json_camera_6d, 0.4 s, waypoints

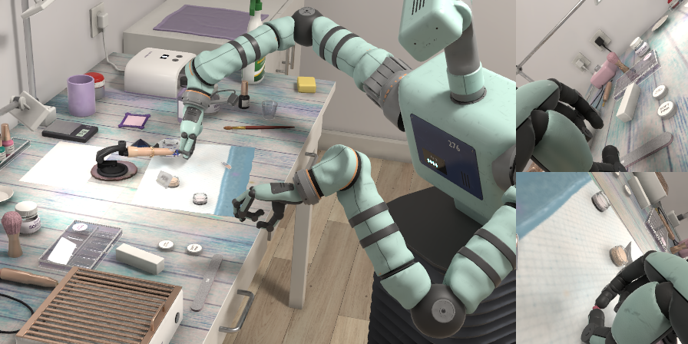R -160 -34 1888, -17 87 45, -21 42 -88, 0, tips 15 31 91, 15 47 92, 5 37 57. L -16 97 1494, -46 81 37, 88 37 29, 12, tips 14 -22 90, 15 -57 91, 5 -36 63. Camera 855, 4 -89 -46
{"right": {"position": [-0.160, -0.034, 1.888], "rotation": [0.961, 0.251, -0.115, -0.215, 0.417, -0.883], "gripper": 0.000, "thumb": [0.015, 0.031, 0.091], "index": [0.015, 0.047, 0.092], "middle": [0.005, 0.037, 0.057]}, "left": {"position": [-0.016, 0.097, 1.494], "rotation": [-0.097, -0.457, 0.884, 0.885, 0.367, 0.287], "gripper": 0.012, "thumb": [0.014, -0.022, 0.090], "index": [0.015, -0.057, 0.091], "middle": [0.005, -0.036, 0.063]}}

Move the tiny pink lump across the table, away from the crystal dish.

{"right": {"position": [-0.160, -0.034, 1.888], "rotation": [0.961, 0.251, -0.115, -0.215, 0.417, -0.883], "gripper": 0.000, "thumb": [0.015, 0.034, 0.089], "index": [0.017, 0.043, 0.090], "middle": [0.005, 0.037, 0.057]}, "left": {"position": [-0.016, 0.097, 1.494], "rotation": [-0.097, -0.457, 0.884, 0.884, 0.368, 0.287], "gripper": 0.012, "thumb": [0.014, -0.023, 0.090], "index": [0.015, -0.057, 0.091], "middle": [0.005, -0.036, 0.063]}}
